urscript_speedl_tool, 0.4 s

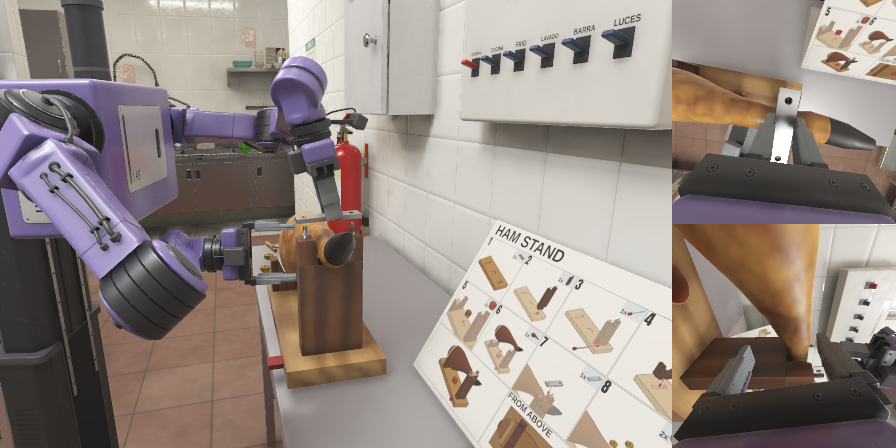R -92 263 801, 100 1 5, 0 -99 16, 87. L -10 170 749, 23 97 6, 22 1 -97, 27. Base. Camera 469, 0 25 97, 100 1 0

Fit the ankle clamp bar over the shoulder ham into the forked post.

speedl(in_tool([0.000, 0.000, 0.000, 0.00, 0.00, 0.00]), a=5) # right
rq_move(18) # right
speedl(in_tool([-0.002, 0.005, 0.002, -0.01, 0.01, 0.00]), a=5) # left
rq_move(200) # left
set_base([0.000, 0.000, 0.000])
